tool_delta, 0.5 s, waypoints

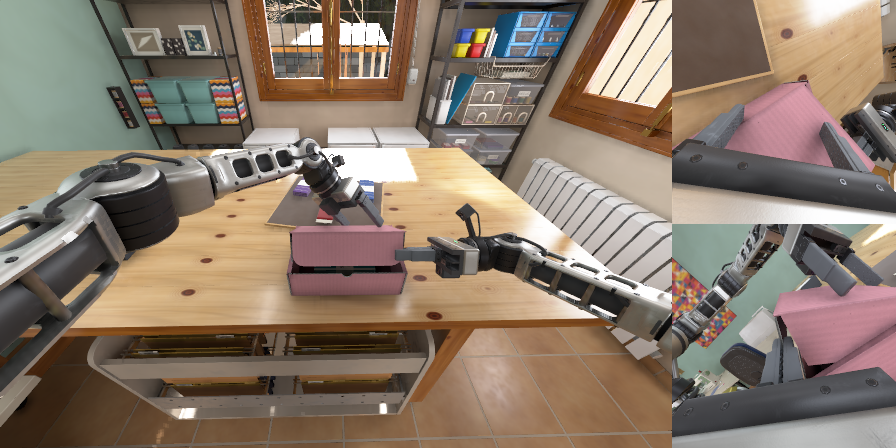R 127 326 321, -100 0 -1, -1 49 87, 2. L 60 346 450, 60 80 0, 66 -49 -57, 101. Base. Head 0 38. Camera 449, 0 62 79, 100 0 0

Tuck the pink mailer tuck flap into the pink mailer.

R508476500500500570498 L499500501500499500500 B500500500
